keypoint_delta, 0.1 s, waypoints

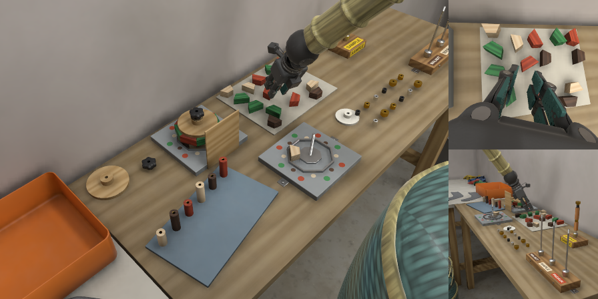R 137 782 1025, -19 87 46, 92 -1 40, 29. Camera 865, -2 71 70, 100 2 0

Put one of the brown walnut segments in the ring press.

R512504578488500485481500498
